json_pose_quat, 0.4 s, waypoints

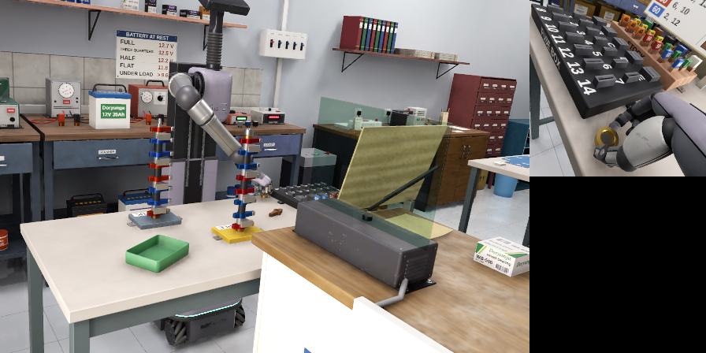R 441 57 17, -19 32 -93, 86 50 0, 14, tips 13 18 105, 13 54 106, 6 36 57, -8 34 51. Base. Camera 1915 -1070 586, -77 58 -26, 58 81 10
{"arm": {"position": [0.441, 0.057, 0.017], "rotation": [0.164, -0.490, -0.851, -0.095], "gripper": 0.014, "thumb": [0.013, 0.018, 0.105], "index": [0.013, 0.054, 0.106], "middle": [0.006, 0.036, 0.057], "ring": [-0.008, 0.034, 0.051]}, "base": [0.000, 0.000, 0.000]}

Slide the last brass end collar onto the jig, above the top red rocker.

{"arm": {"position": [0.451, 0.038, 0.069], "rotation": [0.164, -0.495, -0.848, -0.097], "gripper": 0.000, "thumb": [0.014, 0.024, 0.104], "index": [0.014, 0.048, 0.104], "middle": [0.006, 0.037, 0.056], "ring": [-0.008, 0.035, 0.050]}}
